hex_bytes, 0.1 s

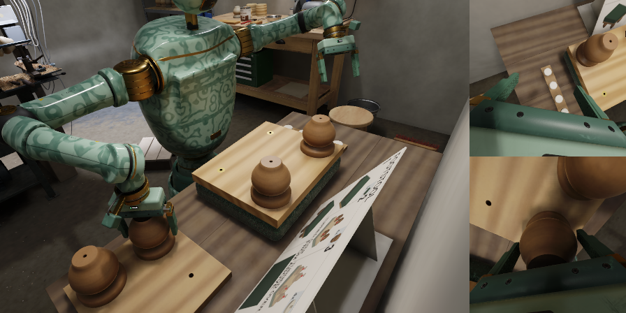R -244 516 430, 1 100 1, -100 1 0, 110. L 333 336 899, 13 87 -47, -97 1 -26, 110. Base. Camera 568, -4 58 81, 100 7 0

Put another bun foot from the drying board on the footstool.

7F78018018008008005D1800800800800800800000800800800
